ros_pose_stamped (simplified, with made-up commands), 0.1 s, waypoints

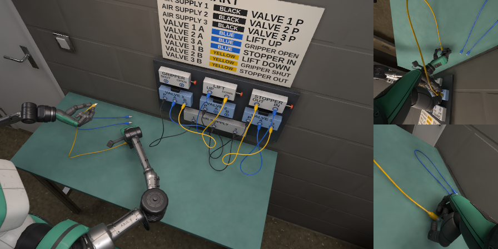R 623 -65 -5, 0 0 -100, 66 75 0, 13, tips 17 27 106, 18 66 107, 7 43 74, -10 41 66, -22 39 59. L 582 38 269, 89 -45 3, 25 54 81, 3, tips 15 -36 125, 25 -54 127, 6 -53 125, -10 -43 56, -22 -42 51. Base. Camera 61 -588 1104, 56 21 -80, 34 -94 -1
right_pose: {position: {x: 0.6232, y: -0.0651, z: -0.0047}, orientation: {x: -0.351, y: -0.936, z: 0.000, w: 0.002}}
right_gripper: {position: 0.0126}
right_thumb: {thumb_x: 0.0174, thumb_y: 0.0272, thumb_z: 0.1061}
right_index: {index_x: 0.0176, index_y: 0.0663, index_z: 0.1071}
right_middle: {middle_x: 0.0066, middle_y: 0.0432, middle_z: 0.0737}
right_ring: {ring_x: -0.0098, ring_y: 0.0406, ring_z: 0.0659}
right_little: {little_x: -0.0216, little_y: 0.0395, little_z: 0.0593}
left_pose: {position: {x: 0.5816, y: 0.0383, z: 0.2689}, orientation: {x: 0.451, y: 0.532, z: 0.167, w: 0.697}}
left_gripper: {position: 0.0030}
left_thumb: {thumb_x: 0.0151, thumb_y: -0.0357, thumb_z: 0.1247}
left_index: {index_x: 0.0246, index_y: -0.0545, index_z: 0.1265}
left_middle: {middle_x: 0.0056, middle_y: -0.0529, middle_z: 0.1254}
left_ring: {ring_x: -0.0100, ring_y: -0.0431, ring_z: 0.0557}
left_little: {little_x: -0.0219, little_y: -0.0418, little_z: 0.0510}
base: {forward: 0.0000, left: 0.0000, turn_left: 0.000}

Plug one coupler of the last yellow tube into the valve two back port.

right_pose: {position: {x: 0.6224, y: -0.0651, z: -0.0066}, orientation: {x: -0.351, y: -0.937, z: 0.005, w: 0.003}}
right_gripper: {position: 0.0057}
right_thumb: {thumb_x: 0.0174, thumb_y: 0.0317, thumb_z: 0.1061}
right_index: {index_x: 0.0176, index_y: 0.0628, index_z: 0.1081}
right_middle: {middle_x: 0.0066, middle_y: 0.0435, middle_z: 0.0729}
right_ring: {ring_x: -0.0098, ring_y: 0.0405, ring_z: 0.0657}
right_little: {little_x: -0.0213, little_y: 0.0394, little_z: 0.0590}
left_pose: {position: {x: 0.5825, y: 0.0376, z: 0.2691}, orientation: {x: 0.451, y: 0.533, z: 0.168, w: 0.696}}
left_gripper: {position: 0.0000}
left_thumb: {thumb_x: 0.0163, thumb_y: -0.0457, thumb_z: 0.1216}
left_index: {index_x: 0.0226, index_y: -0.0468, index_z: 0.1239}
left_middle: {middle_x: 0.0055, middle_y: -0.0489, middle_z: 0.1233}
left_ring: {ring_x: -0.0101, ring_y: -0.0433, ring_z: 0.0554}
left_little: {little_x: -0.0212, little_y: -0.0410, little_z: 0.0509}
base: {forward: 0.0000, left: 0.0004, turn_left: 0.000}
